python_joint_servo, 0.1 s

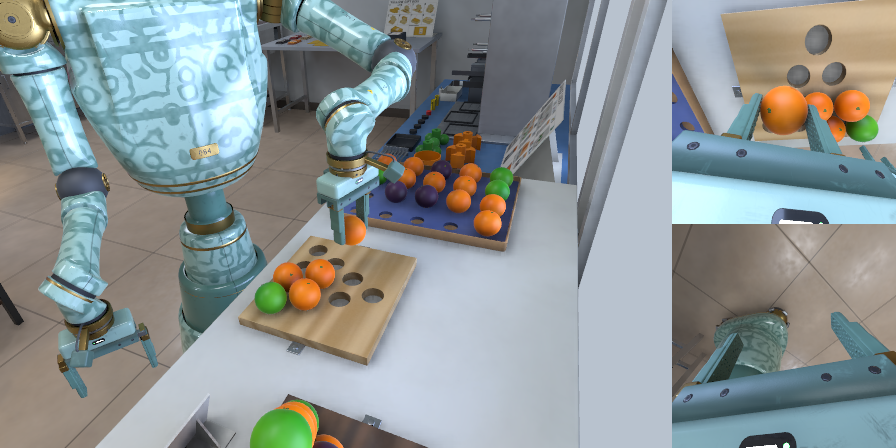R joints 5 -1 8 85 32 -105 25, 360 -283 767, 0 0 -100, 0 -100 0, 110. L joints 61 34 -74 93 99 -108 109, 454 167 962, -1 1 -100, 31 -95 -1, 53. Torso joints 450. Base. Camera 1024 -159 1385, -75 39 -53, 49 87 -6
right.servo_j([0.081, -0.013, 0.145, 1.489, 0.562, -1.839, 0.437])
right.gripper.move(0.110)
left.servo_j([1.062, 0.587, -1.297, 1.630, 1.722, -1.888, 1.901])
left.gripper.move(0.053)
torso.move(0.450)
base.move(0.000, 0.000, 0.000)

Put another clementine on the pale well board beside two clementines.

right.servo_j([0.081, -0.013, 0.146, 1.489, 0.563, -1.839, 0.436])
left.servo_j([1.067, 0.423, -1.296, 1.390, 1.650, -1.830, 1.897])
left.gripper.move(0.050)
